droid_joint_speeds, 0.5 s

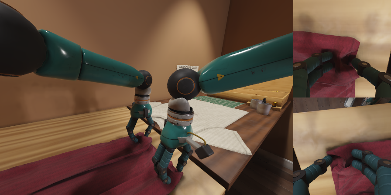R joints 86 43 -89 101 -95 69 138, 415 -72 28, -3 5 -100, -47 88 6, 36, tips 0 -27 145, 12 26 147, -12 26 147. L joints 88 15 -81 42 -92 80 -17, 565 26 29, -3 4 -100, 47 -88 -5, 35, tips 0 27 145, 12 -26 147, -12 -25 146. Torso joints 481. Base. Head 0 14. Camera 201 0 287, 97 0 -24, 0 -100 0

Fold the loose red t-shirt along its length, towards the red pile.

[-0.04, -0.02, -0.01, -0.02, -0.04, -0.04, 0.00, 0.71, 0.000, 0.000, 0.000, 0.000, 0.000, 0.000, 0.000, 0.000, 0.000, -0.03, -0.04, -0.02, -0.06, -0.01, -0.01, -0.03, 0.72, 0.000, 0.000, 0.000, 0.000, 0.000, 0.000, 0.000, 0.000, 0.000, 0.000, 0.000, 0.000, 0.000, 0.00, 0.00]
